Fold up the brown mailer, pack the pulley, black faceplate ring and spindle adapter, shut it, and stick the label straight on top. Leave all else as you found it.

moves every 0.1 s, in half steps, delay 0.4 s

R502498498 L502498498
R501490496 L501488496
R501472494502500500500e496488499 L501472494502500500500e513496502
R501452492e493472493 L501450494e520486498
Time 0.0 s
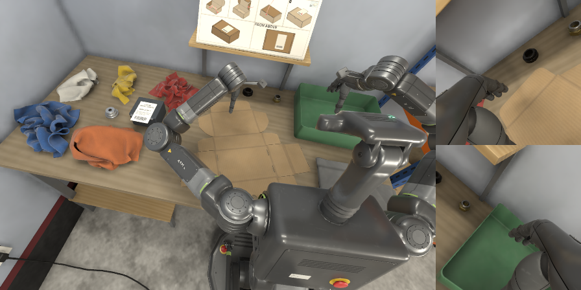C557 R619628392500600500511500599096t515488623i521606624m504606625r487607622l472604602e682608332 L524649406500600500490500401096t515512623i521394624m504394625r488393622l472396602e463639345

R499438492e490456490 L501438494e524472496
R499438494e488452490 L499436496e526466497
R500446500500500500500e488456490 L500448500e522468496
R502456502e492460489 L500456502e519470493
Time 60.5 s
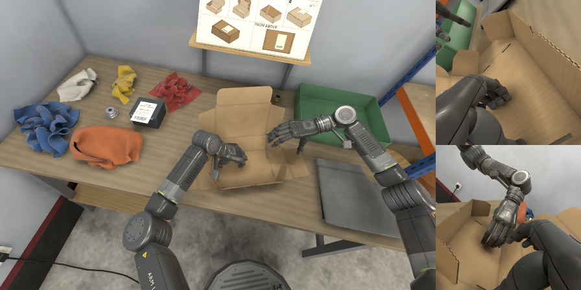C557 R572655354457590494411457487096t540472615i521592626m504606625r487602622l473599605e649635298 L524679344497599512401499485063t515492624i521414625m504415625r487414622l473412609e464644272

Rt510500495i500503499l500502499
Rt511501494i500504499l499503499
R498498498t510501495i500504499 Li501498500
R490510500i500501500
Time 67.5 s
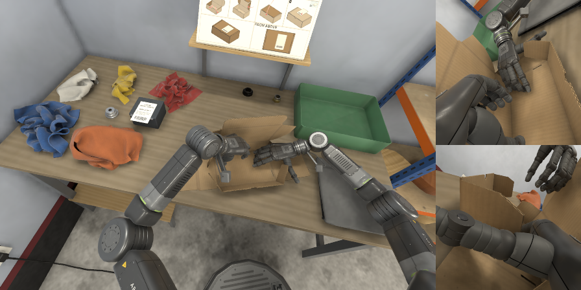C557 R562685349457590496411457485084t622501531i522605624m504594625r488587621l471604602e645649293 L524652336503599515411510455056t515488624i521417625m504418625r487416622l473415609e452637267

Rm502498500 L523484502508464486500
Rm502498499 L530488507510464486500
Rm503497498 L535490512512464486500
L538492518514466487500
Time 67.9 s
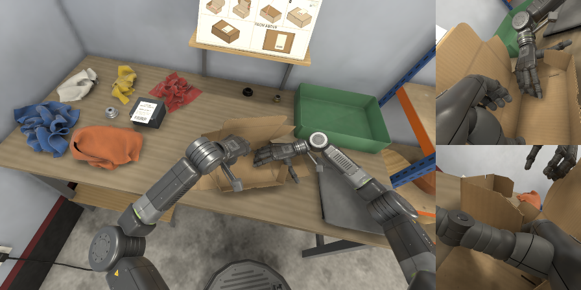C557 R562685349457590496411457485085t622501531i522605624m503595626r488587621l471604602e645649293 L525646333509597521426520435057t515489624i521417625m504418625r487416622l473415609e449638264

L541494523514466487500
Rm500497500 L540494531512466488500
Rm498497501 L540492540512466488500e557516532
Rt500501500m497497503 L529490550510472490500e550506532
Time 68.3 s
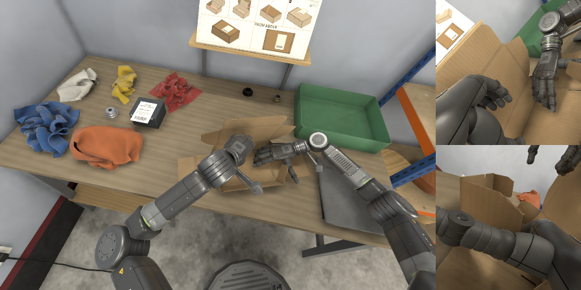C557 R562685349457590496411457485085t622501531i522605624m504595625r488587621l471604602e645649293 L530643334512595528444530423057t515489624i521417625m504418625r487416622l473415609e452641265

Rt500502498m496495503 L518490558509480492500e541500527
Rt500501499m496495503 L505490562506488497500e530494521
Rm496495502 L496490566
Rt500499501 L491494561r500499499
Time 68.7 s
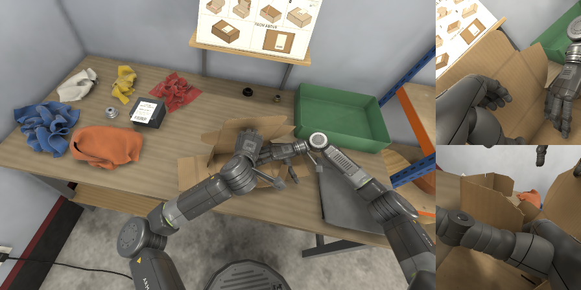C557 R562685349457590497411457485085t622501531i522605624m506595624r488587621l471604602e645649293 L537641339512591539467541415057t515489624i521417625m504418625r487416622l473415609e462645271

R499528494t500499501m500496500 L490500557
Rm502496499 L491506550
Rm504497498 L490508548
Rm505498498 L490512546
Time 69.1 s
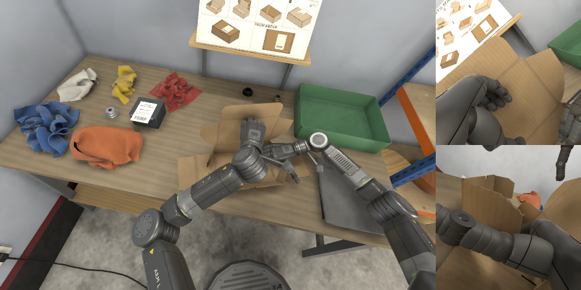C557 R562685348456590496411456485083t622502530i522605624m503595626r488587621l471604602e645649293 L541639351511588545480547414057t515489624i521417625m504418625r488417622l473415609e469644275

Rm506498498 L492510536r499496501
L502500487
Rm501498501 L506490434r499495501e477506486
Rm496498503 L499494403494504499500
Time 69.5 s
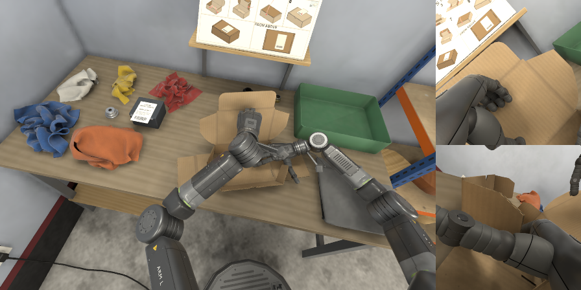C557 R562685349456590496411456485084t622501531i522605624m502595626r488587621l471604602e645649293 L539640362510589545479546414057t515489624i521417625m504418625r488419621l473415609e471643277

Rm494495503 L484508397488508500500
Rm494494503 L469524404482514501500r500501500
Rm494494503 L457534410478516502500
Ri500502499m495494502 L450542415474518503500r500502500
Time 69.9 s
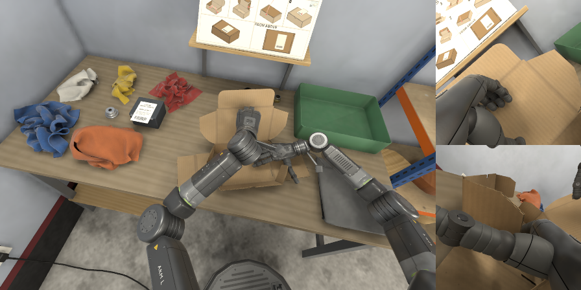C557 R562685349457590497411457485084t622501531i522606624m508594623r488587621l471604602e645649293 L539640362510588546480547414057t515489624i521417625m504418625r487416622l473415609e470643277

L454542423476518502500
Rm499494499 L468528449482512501500
Rm502496498
Rm505499498
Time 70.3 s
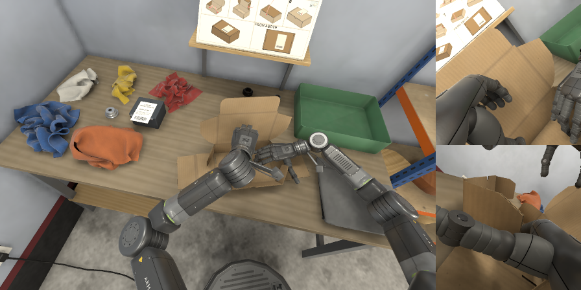C557 R562685348456590496411456485084t622501531i522606624m503595626r488587621l471604602e645649293 L534644342513592536473538412057t515489624i521417625m504418625r487415622l473415609e460645269

Rm506499498 L500500502
Rm506498498 L500500500
Rm504498499
Rm501498501 L505502495500498500500t500497500i500503500m500503500r500503500l500504500
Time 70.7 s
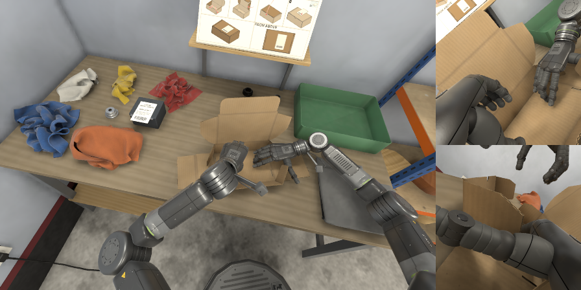C557 R562685348456590496411456485084t622501531i521604625m501595626r487587621l471604602e645649293 L528649331515596524465528410057t515489624i521417625m504418625r487416622l473415609e452646262

Rm497497503 L534508472502490502500t500491500i500508500m500508500r500508500l500509500
Rt500501497m494494503 L565514444505480503500t500488500i500512500m500512500r500512500l500512500
Rt500499500 L586518426507472503500t500498500i500501500m500501500r500507500l500505500
Rt500499501m494495503 L588520423507470503500t501488498i500506499m500503499r500506500l500504500e590530547
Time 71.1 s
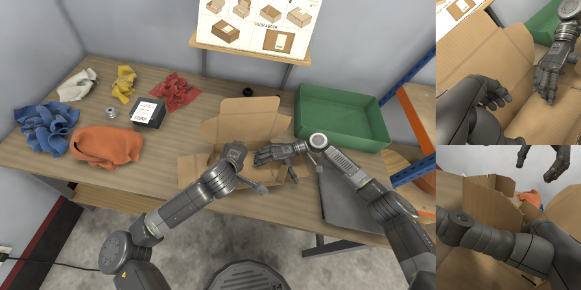C557 R562685349457590497411457485083t622501531i521604625m508594623r487587621l471604602e645649293 L528649331515596524465527410057t515489624i521417625m504418625r487416622l473415609e452646262

Rm495495502 L586526424507470503500t500498500i500504500m500503500l500502500e604530546
Rt500499500 L581532429509470503500t500497500i500505500m500505500e611530539
Rm498496500 L565540444509474503500i500500501m500500501
Rm501496499 L544548462506478501500t501487497i500506498m500502499
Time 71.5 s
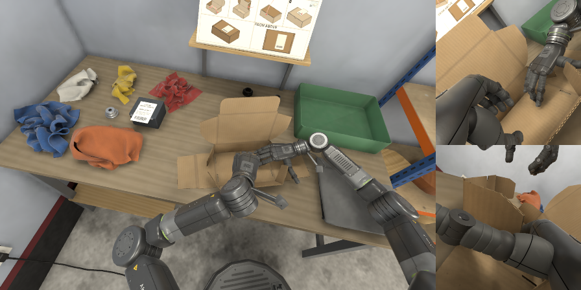C557 R562685348457590496411456485083t622502530i521604625m504594625r487587621l471604602e645649293 L538652322510596528476529408039t515480624i521427626m504427625r487426622l473426609e460650266

Rm504497499 L522560484506482501500t500499500i500501500m500501500
Rm506498498 L508566501508486501500t500495499i500504499m500503499
Rm506497498 L501554516510492500500t499506502i500497501m500500501
Rm505496499 L498536525510494500500t500504501e488506490
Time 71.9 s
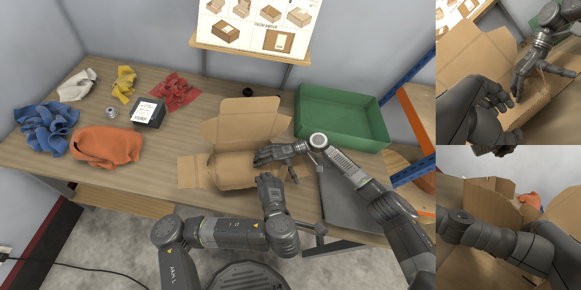C557 R562685348456590496411456485082t622503533i521604625m501595627r487587621l471604602e645649293 L554658308503594535494535406033t515477624i521429626m504429625r487429622l473427609e480656273

L495518531512496500500e487496498
Rm499497502 L494510536513498502500e488492500
Rt499496498m495497502 L492510536509500503500e488496500
Rm494495503 L492514536504500501500e488496500
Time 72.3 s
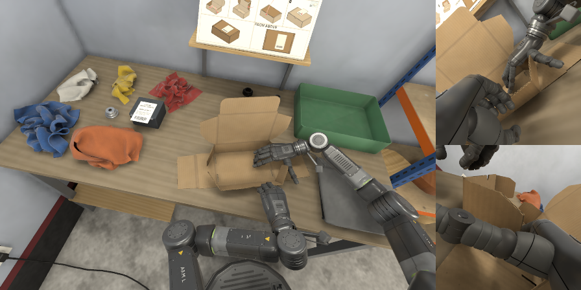C557 R562685349457590497411457485082t623503533i521604625m506595624r487587621l471604602e645649293 L557669308499592540503540409026t515472623i521432625m504430625r487429622l473427609e484663270

Rt499498499m494495503 L493516532500498500500
Rm494495503 L495516529
Rm496495501 L496502525500500498500m500501500
R499528496496500499500m498494499 L495498519
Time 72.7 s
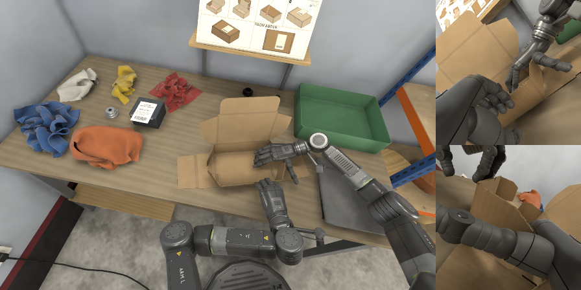C557 R562685348457590496411457486082t622503532i521604625m507594625r487587621l471604602e645649293 L556670313497587549505549413032t515476624i521430625m504429625r487429622l473427609e482661270

R496530501505496503500m502495499 L496498513
R495530505514490510500m505497498 Lm500497501
R495530505521486515500m506497498 Lm500495501
R495530505521486515500m506498498 Lm500493501
